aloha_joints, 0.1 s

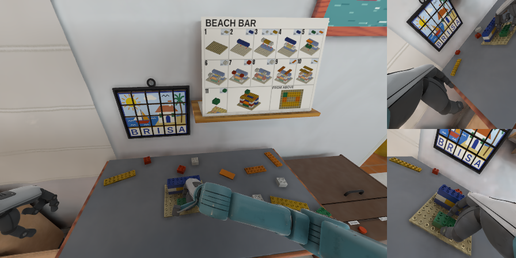R joints 37 30 -56 125 9 -89 78, 445 -79 37, 5 26 -97, 98 -17 1, 15, tips 18 25 124, 22 65 125, 7 45 63. L joints 90 84 -86 129 71 -53 26, 439 301 153, 0 0 -100, -91 42 0, 26, tips 15 -18 124, 15 -75 125, 6 -44 74. Torso joints 273. Base. Head -16 34. Camera 166 -25 547, 80 -23 -56, -28 -96 0
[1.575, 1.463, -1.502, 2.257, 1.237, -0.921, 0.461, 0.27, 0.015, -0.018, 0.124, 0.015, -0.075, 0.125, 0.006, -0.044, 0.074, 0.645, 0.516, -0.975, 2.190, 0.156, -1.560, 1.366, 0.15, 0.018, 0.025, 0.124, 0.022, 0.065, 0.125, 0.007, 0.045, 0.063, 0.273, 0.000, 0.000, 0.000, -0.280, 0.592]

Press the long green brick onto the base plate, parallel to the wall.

[1.575, 1.462, -1.502, 2.257, 1.236, -0.921, 0.461, 0.27, 0.015, -0.018, 0.124, 0.015, -0.074, 0.125, 0.006, -0.044, 0.075, 0.643, 0.518, -0.978, 2.189, 0.156, -1.554, 1.363, 0.00, 0.018, 0.033, 0.122, 0.021, 0.057, 0.123, 0.007, 0.045, 0.063, 0.273, 0.000, 0.000, -0.001, -0.278, 0.592]
